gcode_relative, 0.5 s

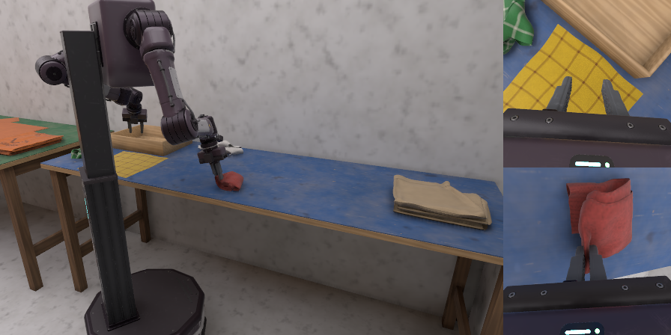R 328 -113 48, 18 -22 -96, 61 -74 28, 6. L 129 421 156, 8 46 -88, 94 -32 -8, 43. Base. Camera -232 -1310 576, 48 81 -35, 86 -51 0

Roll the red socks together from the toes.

T1 G91 G1 X24.4 Y-29.7 Z35.7 A7.5 B6.2 C0.2 S4.7
